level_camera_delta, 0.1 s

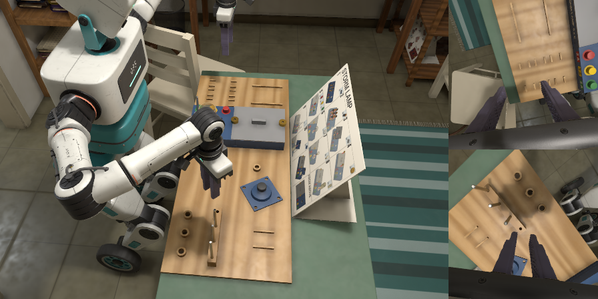R -50 887 600, -1 100 1, -60 -1 80, 24. L -3 861 1218, 0 100 0, -19 0 -98, 71. Base. Camera 1049, -1 77 64, 100 2 0

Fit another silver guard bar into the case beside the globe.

R507505461499481499500 L500500500500500500500 B500500500
